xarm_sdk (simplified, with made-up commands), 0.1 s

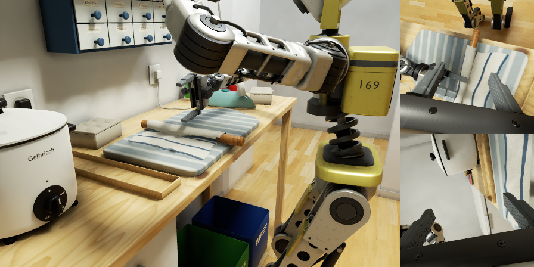R 446 90 144, 15 97 -17, -3 -17 -99, 110. L 352 172 302, -22 -38 -90, 11 91 -41, 70. Base. Camera 32 974 380, 35 -87 -33, -93 -37 -1
right.set_servo_cartesian([446.4, 89.9, 144.2, -99.9, 0.0, -8.8])
right.set_gripper_position(850)
left.set_servo_cartesian([352.0, 171.7, 302.1, -155.6, -9.0, 169.1])
left.set_gripper_position(544)
base.move(0.0, 0.0, 0.0)

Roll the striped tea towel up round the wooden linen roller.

right.set_servo_cartesian([445.8, 87.1, 140.7, -99.9, 0.0, -8.7])
left.set_servo_cartesian([351.9, 171.5, 302.2, -155.7, -8.9, 169.1])
